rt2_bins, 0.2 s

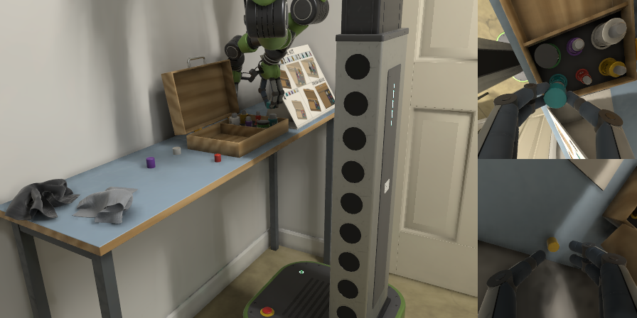R 526 -259 57, 0 24 -97, -56 81 20, 35, tips 0 -27 145, 12 26 146, -12 26 147. L 276 -140 110, -3 2 -100, 91 -41 -3, 22, tips 0 19 144, 12 -19 146, -12 -22 146. Base. Camera -477 1200 443, 53 -78 -33, -84 -54 -4

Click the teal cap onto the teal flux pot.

0 128 128 128 128 128 128 184 128 128 128 128 128 128 128 128 128 128 127 122 128 128 128 240 128 128 128 128 128 128 128 128 128 128 128 128
